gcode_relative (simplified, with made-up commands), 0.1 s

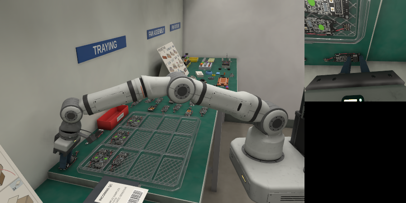R 847 134 895, 28 -5 -96, 16 99 0, 25. Base. Camera 490 873 1410, 3 -93 -35, -100 -2 -3

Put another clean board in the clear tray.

G91 G1 X0.2 Y0.2 Z-0.4 A0.0 B0.0 C0.0 S8.8
